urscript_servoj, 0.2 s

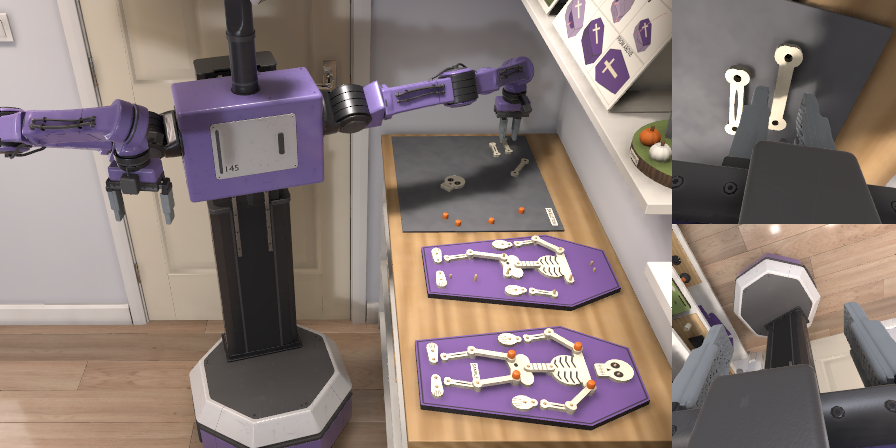R joints 154 72 58 128 76 128 -149, 343 -267 286, 0 0 -100, -38 -93 0, 94. L joints 146 84 -120 47 95 -90 64, -127 806 46, 0 0 -100, 23 97 0, 26. Torso joints 740. Base. Camera 1624 -210 1146, -78 21 -59, 27 96 -1
servoj([2.6876, 1.2650, 1.0050, 2.2420, 1.3245, 2.2380, -2.6084]) # right
rq_move(0) # right
servoj([2.5439, 1.4670, -2.1030, 0.8173, 1.6618, -1.5687, 1.1125]) # left
rq_move(185) # left
set_torso([0.740])
set_base([0.000, 0.000, 0.0000])

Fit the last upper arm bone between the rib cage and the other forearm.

servoj([2.5483, 1.4844, -2.0704, 0.8110, 1.6246, -1.5257, 1.0990]) # left
set_base([0.000, 0.000, -0.0001])
